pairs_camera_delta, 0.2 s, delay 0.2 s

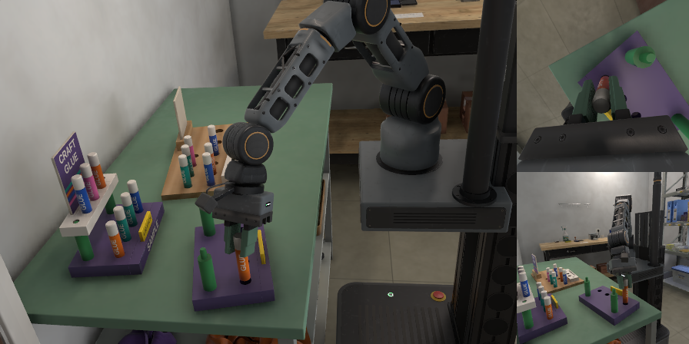R -33 135 919, -8 99 15, -90 -13 42, 20. Base. Camera 678, -10 -86 -49

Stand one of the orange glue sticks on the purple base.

position x=+1 y=+8 z=+4 rotation rx=+0.1 ry=+0.4 rz=+0.2 grip=-4 | base forward=+0 left=+0 turn_left=+0.0
